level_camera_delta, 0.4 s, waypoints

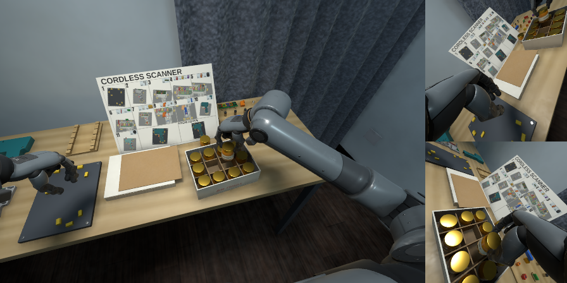R 56 486 421, 1 100 0, -80 1 60, 20, tips 16 22 123, 26 72 125, 6 45 64, -14 43 56. L -390 449 257, 0 100 -2, -29 -2 -96, 20, tips 16 -29 123, 25 -65 125, 6 -65 125, -13 -40 67. Base. Camera 612, 0 74 67, 100 0 0

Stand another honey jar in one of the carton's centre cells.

R502541497500499500485t505523494i498477493m500500500r500499501 L500500500500500500499t500500500i500500500m500500500r500500500 B500500500
